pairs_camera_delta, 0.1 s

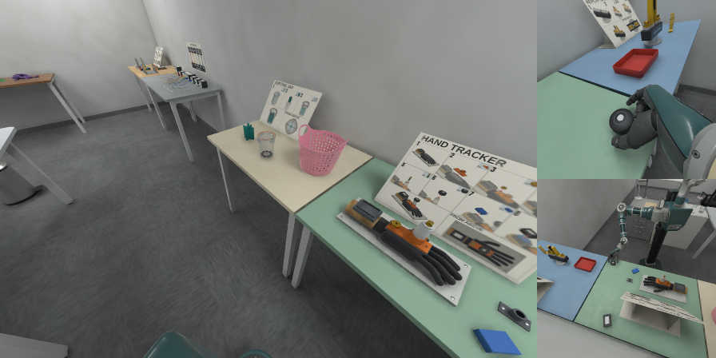R 651 492 252, 43 10 90, 81 38 -44, 47, tips 15 4 125, 15 89 126, 6 44 74, -10 41 66, -21 39 60. Base. Camera 1348, 0 -75 -66

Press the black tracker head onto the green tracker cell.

position x=+3 y=+1 z=+6 rotation rx=+0.0 ry=+0.0 rz=+0.1 grip=-5 thumb thumb_x=+0 thumb_y=+3 thumb_z=+0 index index_x=+0 index_y=-3 index_z=+0 middle middle_x=+0 middle_y=+0 middle_z=-1 ring ring_x=+0 ring_y=+0 ring_z=+1 little little_x=+0 little_y=+0 little_z=-1 | base forward=+0 left=+0 turn_left=+0.0
